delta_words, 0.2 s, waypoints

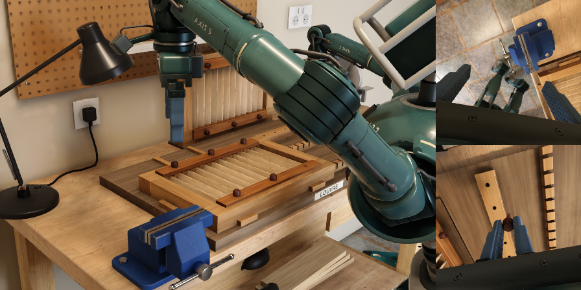R 332 469 1701, 0 100 1, 70 1 -72, 16. L -67 274 820, 0 100 0, -15 0 99, 110. Base. Camera 621, 1 36 93, 100 -2 0

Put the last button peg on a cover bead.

R left 12 down 1 near 55 tipaway 0 close 16 L right 0 B500500500
